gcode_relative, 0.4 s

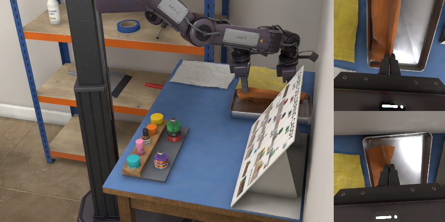R 626 -55 850, 15 -3 -99, -23 -97 0, 2. L 463 -14 850, 15 -3 -99, -23 -97 0, 2. Base. Camera 196 -1566 1755, -2 84 -54, 100 -1 -4

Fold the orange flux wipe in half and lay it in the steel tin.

T1 G91 G1 X-4.4 Y-15.6 Z-14.9 A0.0 B0.0 C0.0 S3.4
T2 G91 G1 X-4.0 Y-15.7 Z-15.3 A0.0 B0.0 C0.0 S3.1
